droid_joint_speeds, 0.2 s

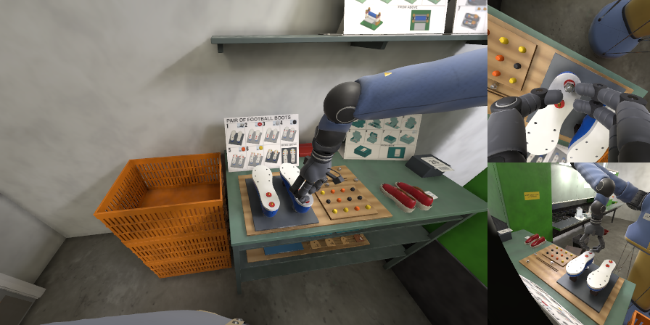R joints 119 25 -114 125 -66 16 45, 593 -46 152, 0 0 -100, -79 61 0, 17, tips 0 -21 159, 15 19 160, -15 18 160. Torso joints 663. Base. Camera 136 27 639, 72 29 -64, 37 -93 0

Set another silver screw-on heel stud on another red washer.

[0.03, 0.00, 0.03, -0.01, -0.02, 0.04, 0.00, 0.89, 0.000, 0.000, 0.000, 0.000, 0.000, 0.000, 0.000, 0.000, 0.000, 0.000, 0.000, 0.000, 0.00]
